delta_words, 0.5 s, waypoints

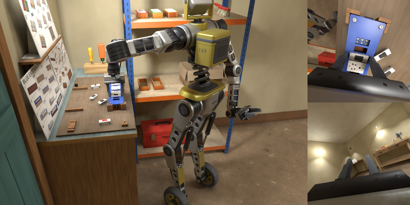R 610 723 1231, 43 -49 -76, -78 22 -59, 40. L -221 598 1234, 0 100 1, -99 0 -16, 65. Base. Camera 1504, 0 47 88, 100 1 0

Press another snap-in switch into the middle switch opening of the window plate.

R right 0 L left 34 up 27 near 8 ccw 20 B500500500
